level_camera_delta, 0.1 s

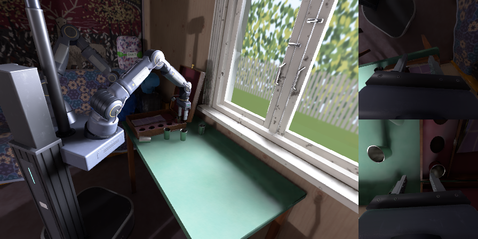R 58 553 1163, 0 100 0, -55 0 84, 61. L -406 517 1149, 0 100 0, -18 0 98, 55. Base. Camera 669, 3 45 89, 100 -6 0

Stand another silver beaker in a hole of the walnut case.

R518498476500500500500 L500500500500500500500 B500500500
